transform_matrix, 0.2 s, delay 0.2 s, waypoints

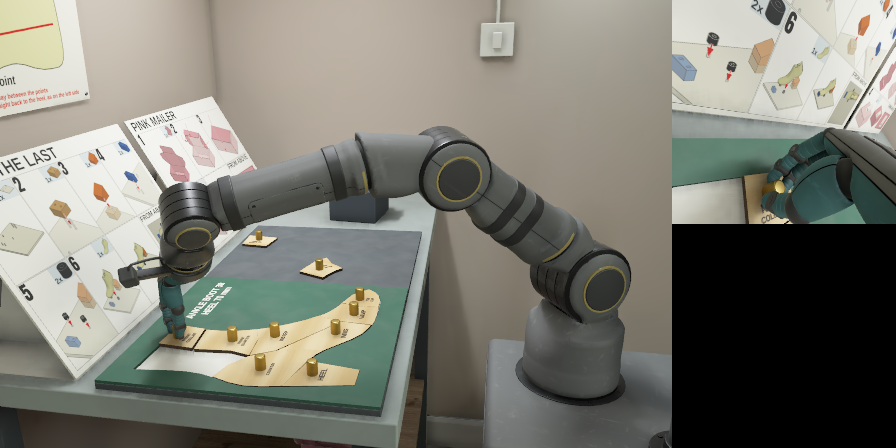R 596 153 851, -1 0 -100, 64 -77 -1, 7, tips 13 29 105, 20 49 105, 5 48 105. Base. Camera 179 843 1244, 25 -92 -31, -97 -25 -3
matrix: 0.766 0.643 -0.011 0.596 0.643 -0.766 0.000 0.153 -0.009 -0.007 -1.000 0.851; gripper: 0.007; thumb: 0.013 0.029 0.105; index: 0.020 0.049 0.105; middle: 0.005 0.048 0.105
base: 0.000 0.000 0.000

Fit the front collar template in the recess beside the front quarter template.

matrix: 0.766 0.643 -0.011 0.596 0.643 -0.766 0.000 0.153 -0.009 -0.007 -1.000 0.850; gripper: 0.000; thumb: 0.014 0.037 0.102; index: 0.020 0.045 0.104; middle: 0.005 0.045 0.104
base: 0.001 0.000 0.000
